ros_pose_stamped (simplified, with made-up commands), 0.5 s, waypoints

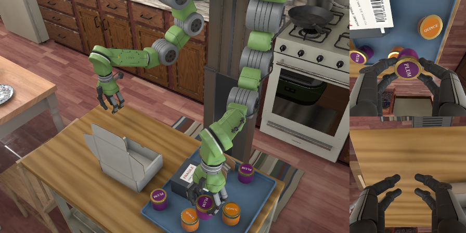R 426 -298 124, 0 0 -100, 0 100 0, 30, tips 18 -23 146, 18 23 146, -18 23 147, -18 -23 147. L 609 302 141, 18 0 -98, 0 100 0, 44, tips 19 30 146, 18 -30 146, -18 -28 146, -18 28 146. Base. Camera 1086 593 1004, -58 -47 -67, -60 80 -4
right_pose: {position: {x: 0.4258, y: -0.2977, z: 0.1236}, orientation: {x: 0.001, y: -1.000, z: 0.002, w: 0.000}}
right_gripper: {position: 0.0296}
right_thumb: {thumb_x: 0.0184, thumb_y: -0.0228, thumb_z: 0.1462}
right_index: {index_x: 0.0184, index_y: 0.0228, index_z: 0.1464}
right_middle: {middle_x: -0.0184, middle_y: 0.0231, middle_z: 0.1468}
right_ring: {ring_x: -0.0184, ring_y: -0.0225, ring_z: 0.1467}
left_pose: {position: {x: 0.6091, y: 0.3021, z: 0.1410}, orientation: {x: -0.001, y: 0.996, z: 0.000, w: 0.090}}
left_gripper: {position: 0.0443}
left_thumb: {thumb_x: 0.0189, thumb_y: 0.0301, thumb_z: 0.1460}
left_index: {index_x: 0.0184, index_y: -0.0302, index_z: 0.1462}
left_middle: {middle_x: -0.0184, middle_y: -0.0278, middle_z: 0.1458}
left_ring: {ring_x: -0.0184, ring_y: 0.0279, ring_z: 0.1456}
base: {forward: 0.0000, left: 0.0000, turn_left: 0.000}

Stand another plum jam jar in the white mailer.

right_pose: {position: {x: 0.4258, y: -0.2985, z: 0.1233}, orientation: {x: 0.001, y: -1.000, z: 0.001, w: 0.001}}
right_gripper: {position: 0.0303}
right_thumb: {thumb_x: 0.0184, thumb_y: -0.0230, thumb_z: 0.1460}
right_index: {index_x: 0.0184, index_y: 0.0234, index_z: 0.1463}
right_middle: {middle_x: -0.0184, middle_y: 0.0235, middle_z: 0.1464}
right_ring: {ring_x: -0.0184, ring_y: -0.0227, ring_z: 0.1463}
left_pose: {position: {x: 0.5717, y: 0.1021, z: 0.1696}, orientation: {x: -0.012, y: 0.996, z: -0.015, w: 0.089}}
left_gripper: {position: 0.0298}
left_thumb: {thumb_x: 0.0185, thumb_y: 0.0133, thumb_z: 0.1414}
left_index: {index_x: 0.0184, index_y: -0.0062, index_z: 0.1388}
left_middle: {middle_x: -0.0184, middle_y: -0.0064, middle_z: 0.1389}
left_ring: {ring_x: -0.0184, ring_y: 0.0068, ring_z: 0.1387}
base: {forward: 0.0001, left: 0.0000, turn_left: 0.000}
